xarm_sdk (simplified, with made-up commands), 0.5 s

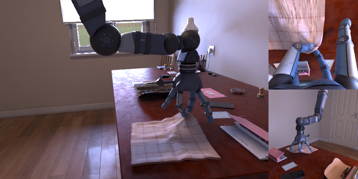R 371 90 810, 0 -1 -100, 70 71 -1, 3, tips 0 -10 145, 96 0 143, -2 10 144, -89 0 145. Base. Camera 201 -541 1085, -2 96 -28, 100 1 -4
arm.set_servo_cartesian([371.1, 89.9, 809.9, -179.6, 0.0, 135.6])
arm.set_gripper_position(19)
arm.move_thumb(0.0, -9.6, 145.1)
arm.move_index(96.3, 0.0, 142.9)
arm.move_middle(-2.2, 9.7, 144.4)
arm.move_ring(-89.4, 0.0, 145.0)
base.move(0.0, 0.0, 0.0)

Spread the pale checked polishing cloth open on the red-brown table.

arm.set_servo_cartesian([373.3, 99.9, 784.8, -180.2, -0.3, 145.7])
arm.set_gripper_position(126)
arm.move_thumb(0.0, -21.3, 146.1)
arm.move_index(108.9, 0.0, 134.4)
arm.move_middle(0.0, 20.9, 145.9)
arm.move_ring(-108.1, 0.0, 134.7)
base.move(0.0, 0.1, 0.0)
